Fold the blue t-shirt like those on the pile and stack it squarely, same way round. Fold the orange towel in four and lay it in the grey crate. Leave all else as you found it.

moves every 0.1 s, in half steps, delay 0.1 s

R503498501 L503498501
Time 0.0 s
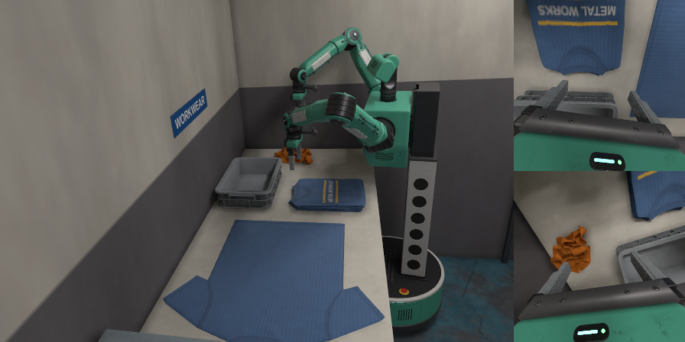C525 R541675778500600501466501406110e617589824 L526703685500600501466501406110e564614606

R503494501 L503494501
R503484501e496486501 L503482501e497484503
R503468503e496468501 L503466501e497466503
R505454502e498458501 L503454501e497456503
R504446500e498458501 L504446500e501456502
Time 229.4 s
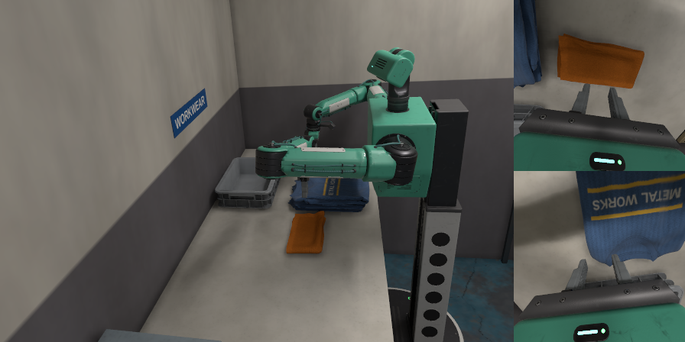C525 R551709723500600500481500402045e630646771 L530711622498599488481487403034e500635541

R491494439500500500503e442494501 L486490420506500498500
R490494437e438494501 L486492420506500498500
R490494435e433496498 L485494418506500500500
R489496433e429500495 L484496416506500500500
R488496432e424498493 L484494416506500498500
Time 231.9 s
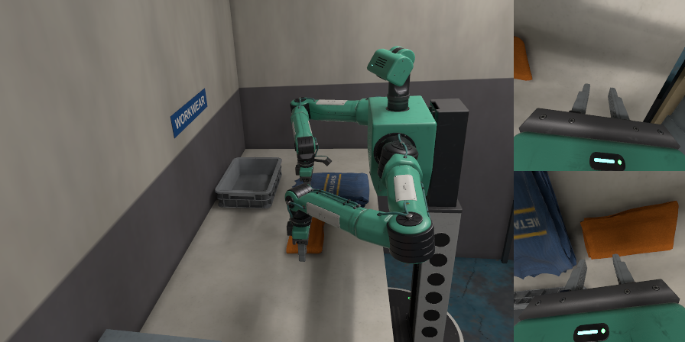C525 R534714634502600506480507402048e537650722 L518711520500600500480500402034e581647450

R497504475 L504500471
R502500495500498500500
hold
R501500504
hold
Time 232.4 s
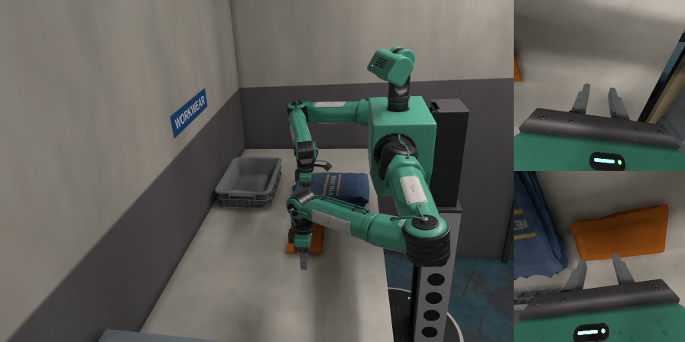C525 R533715629501600507481507402048e535651719 L518711515500600500480500402034e585647449

hold
hold
L501496504
hold
hold
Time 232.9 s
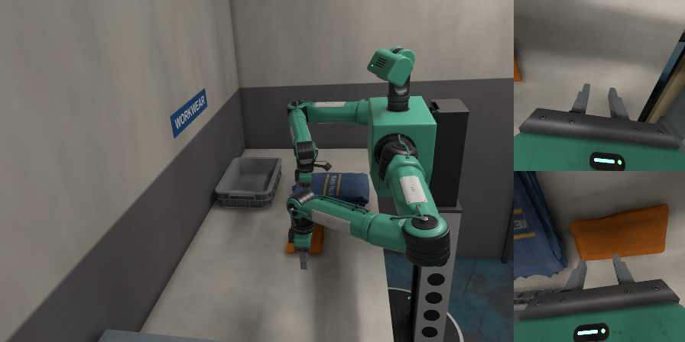C525 R533715629501600507481507402048e535651719 L518711515500600500480500402034e584647450

R503498501
hold
R502498493500500500503
R497500482502500499500
R495504472504500499500
R495506465504500500500
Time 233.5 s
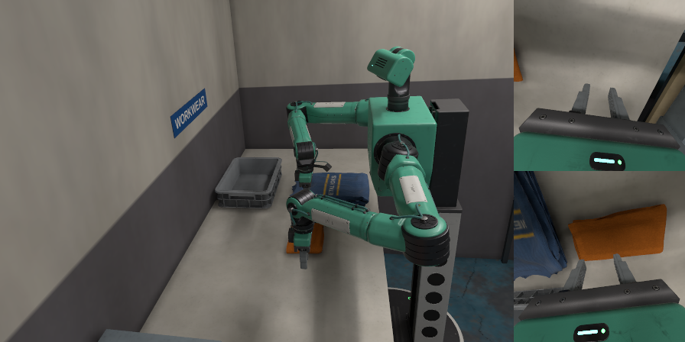C525 R532716627502600508481508402051e533651714 L518711515500600500480500402034e584647450

R495506461504500500500
R495506459
R492508458502500499500
R491510456504500499500 L503498503
R493512454504500500500
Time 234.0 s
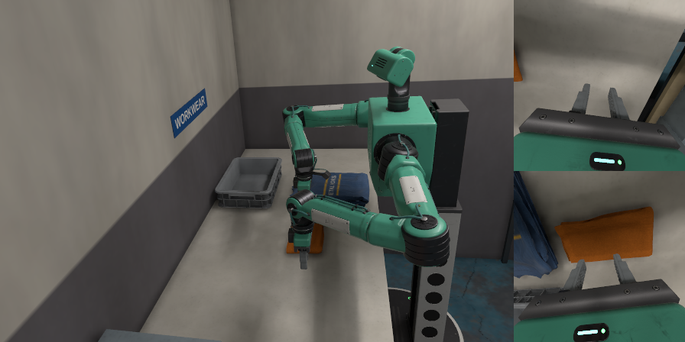C525 R530718615503599511481512403051e528653700 L518711515500600500480500402034e584647450

R494514451503500501500
R492518452503500501500
R493520454502500499500
R493524455502500499500
R493528455504500500500
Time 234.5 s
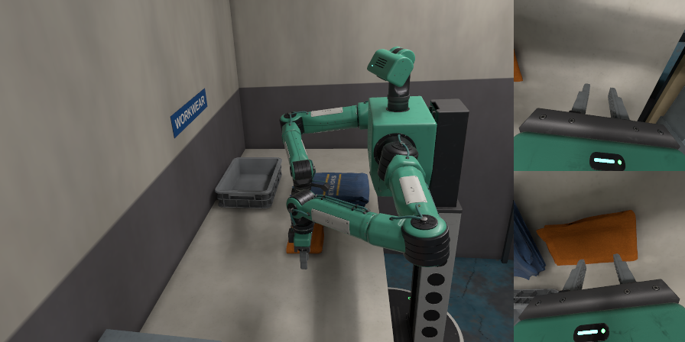C525 R527724600503599515481516403051e525656685 L518711515500600500480500402034e584647450

R492532458504500500500
R494536462
R497538469502500499503
R497540475
R498542479
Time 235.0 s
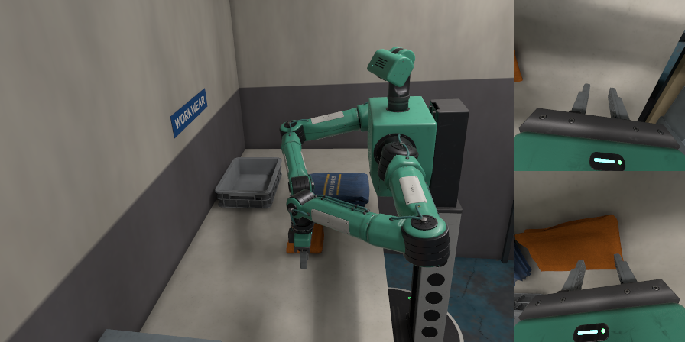C525 R525733591504598519481519404054e525662672 L518711515500600500480500402034e584647450

R500544483
R498542490
R500540494
R502538499
R503534501
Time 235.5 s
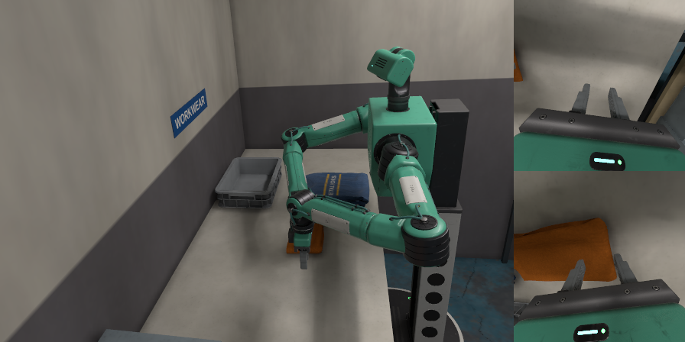C525 R524745587504598519481519404054e526669668 L518711515500600500480500402034e584647450

R503522501
R503510501
hold
hold
hold
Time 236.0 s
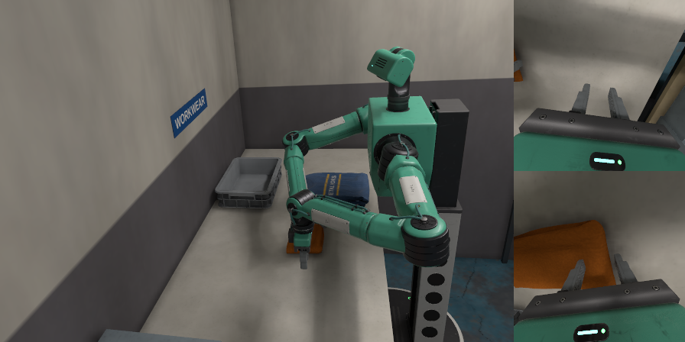C525 R524750587504598518481519404054e527671668 L518711515500600500480500402034e584647450

hold
hold
R501496504
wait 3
R503500501
R503502501
R503504503
R501504504
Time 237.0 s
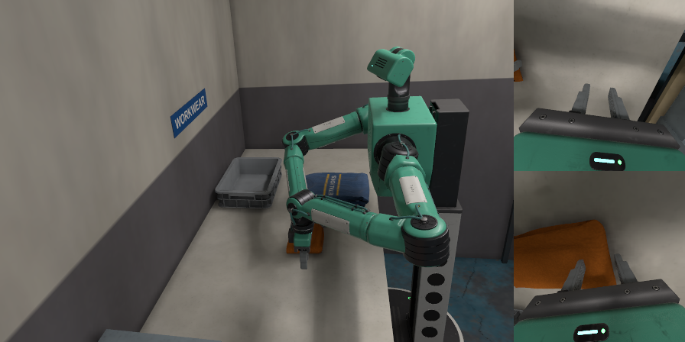C525 R524750587504598518481519404054e527671668 L518711515500600500480500402034e584647450

R501504504
R501504504
R503504501
R503504501
R503504503
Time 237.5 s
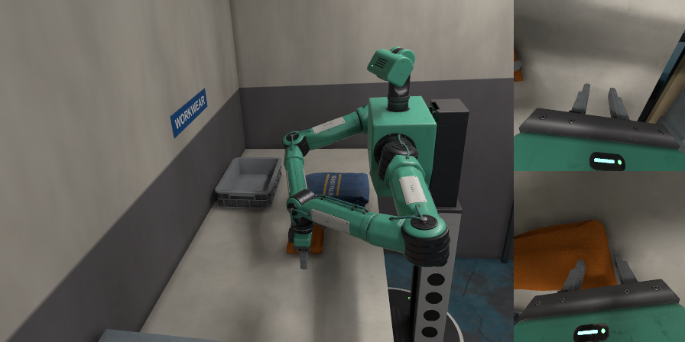C525 R524751588504598518481519404054e527671668 L518711515500600500480500402034e584647450

R501504504
R501504504
R503504503
R503504503
hold
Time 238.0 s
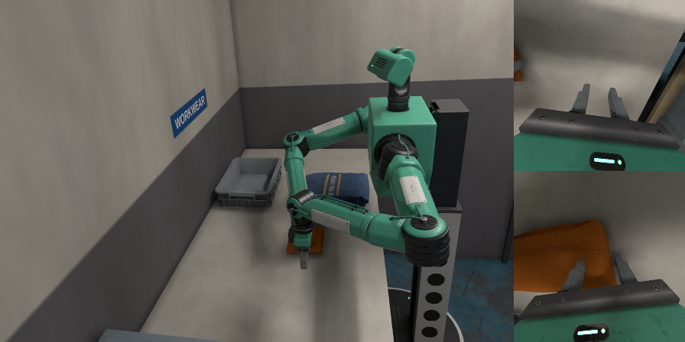C525 R524753588504598518481519404054e527672668 L518711515500600500480500402034e584647450

hold
R503502501
hold
R503502503
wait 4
R501504504500500500494
R502504506
R504502505500500500494
